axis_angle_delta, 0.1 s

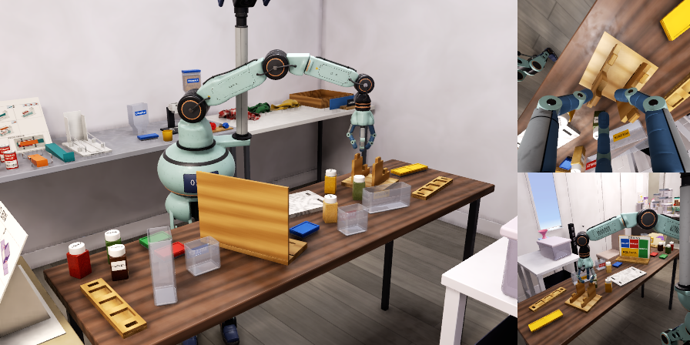R 219 635 961, 1 1 -100, 80 60 1, 38, tips 0 -27 147, 23 13 147, -23 13 147. Base. Camera 1918 -213 1470, -92 23 -31, 25 97 -2

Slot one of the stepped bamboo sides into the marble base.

position: 0.1 -0.1 -1.9; gripper: 3.8; thumb: 0.0 0.0 0.0; index: 0.1 0.1 0.0; middle: -0.1 0.1 0.0
